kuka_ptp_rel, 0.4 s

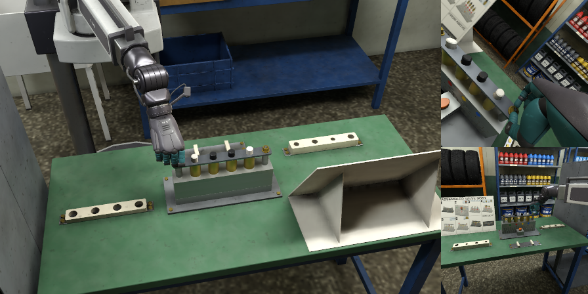R joints -18 85 30 -6 -48 12, 640 189 147, 0 1 -100, 99 15 0, 0, tips 17 35 104, 19 60 104, 7 33 79, -8 30 72, -16 32 63. Torso joints 715. Base. Camera 1531 130 1014, -72 14 -68, 21 98 -1

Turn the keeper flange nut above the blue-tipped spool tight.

PTP_REL {A1 -8.41, A2 0.41, A3 50.2, A4 -25.55, A5 -25.69, A6 59.81}
SET_middle({middle_x 0.1, middle_y -1.3, middle_z -5.0})
SET_ring({ring_x 0.3, ring_y -1.5, ring_z -5.2})
SET_little({little_x -0.7, little_y -0.6, little_z -3.7})
